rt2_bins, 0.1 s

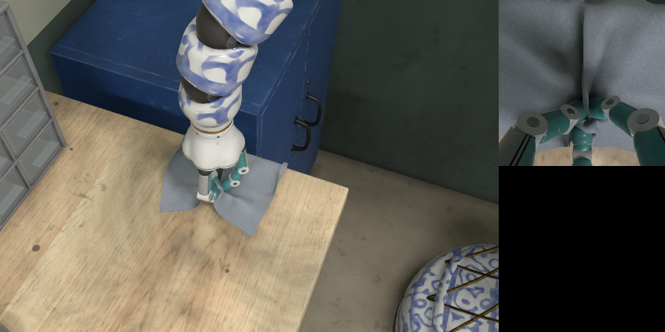R 698 318 15, 0 0 -100, -90 44 0, 2, tips 0 -3 147, 9 8 147, -11 7 140. Camera 452 781 760, 23 -56 -80, -93 -38 0

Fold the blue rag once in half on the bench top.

0 128 128 128 128 128 128 231 128 128 128 128 128 128 128 128 128
